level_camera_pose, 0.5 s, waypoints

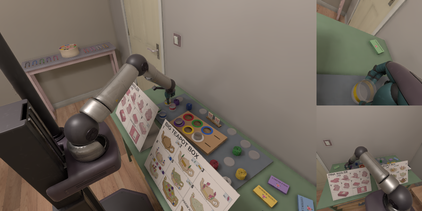R 24 768 1018, 0 100 0, 4 0 100, 42, tips 15 18 124, 24 76 125, 6 75 125, -10 40 62, -21 40 56. Base. Camera 816, -4 62 78, 100 7 0
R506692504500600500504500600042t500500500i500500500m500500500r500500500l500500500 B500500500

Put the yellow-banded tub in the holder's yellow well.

R509674497500600500480500598028t501512498i499492499m500493498r500500496l500500496
